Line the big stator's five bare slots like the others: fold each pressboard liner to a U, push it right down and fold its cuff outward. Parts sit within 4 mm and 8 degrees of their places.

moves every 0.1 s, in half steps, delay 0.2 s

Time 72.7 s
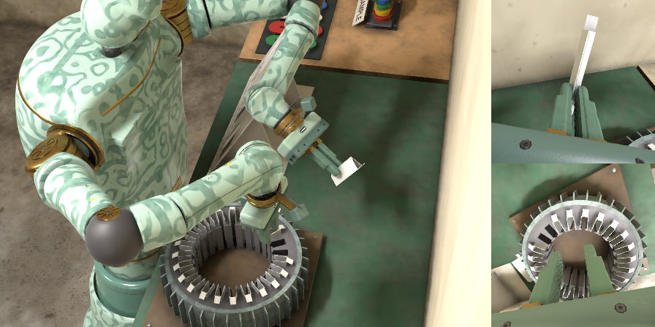C547 R497801484506599510452512413026e437739436 L534808527570543444435507424006e522761622

R533396499512528497500 L475470426487516468500e503516440
R549406501512526497500 L472474420489518470500e499516433
R574434502512524497500 L468476411489518470500e495516423
R593468504510520498500 L466480409490516472500e491516420
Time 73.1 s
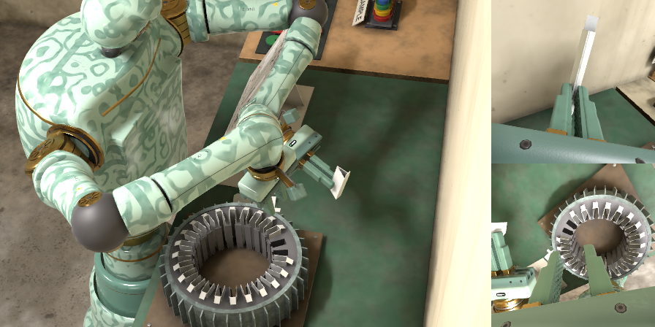C547 R502778483510598518435520426026e433732437 L530801511571522433429516431006e523763611

R585490504505514497500 L471484423493512479500e490508435
R560500503503510497500 L478488447495508487500e490506453
R531500503 L486494474
R511502502 L494498493500502498500
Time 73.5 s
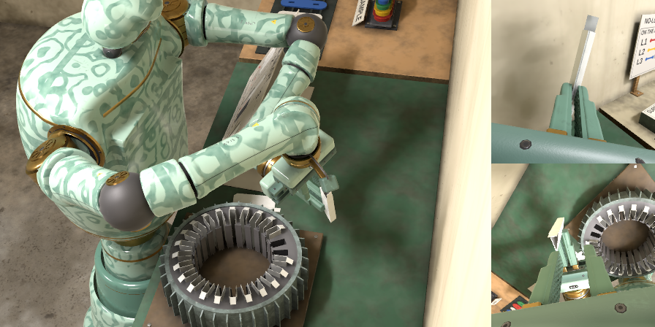C547 R519771484514597522427525437026e443729445 L524797494566505425426525437006e521766595

hold
hold
hold
hold
